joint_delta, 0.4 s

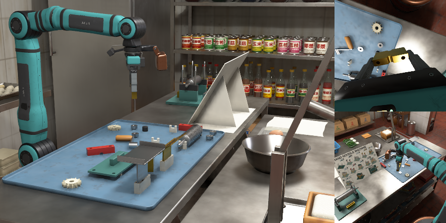R joints 2 -6 100 0 85 -37, 600 -20 163, 0 -1 -100, -57 82 -1, 90. Base. Camera 1487 -1485 495, -44 87 -25, 89 45 0

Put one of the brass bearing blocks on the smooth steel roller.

R365522444502532454490
